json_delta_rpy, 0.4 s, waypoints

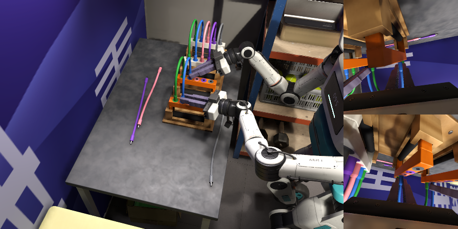R 615 -314 149, 86 15 -48, -17 99 1, 13. L 636 -161 148, 91 -36 -23, 37 93 0, 13. Base. Camera 582 736 1120, 8 -63 -77, -99 -12 0

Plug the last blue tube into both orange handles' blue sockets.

{"right": {"position": {"x": 2.8, "y": -2.7, "z": -31.9}, "rotation": {"roll": 0.0, "pitch": 4.4, "yaw": -0.1}, "grip": 0.00}, "left": {"position": {"x": 0.9, "y": 1.1, "z": -30.4}, "rotation": {"roll": 1.5, "pitch": 3.6, "yaw": 0.5}, "grip": 0.00}, "base": {"forward": 0.3, "left": 0.0, "turn_left": 0.0}}
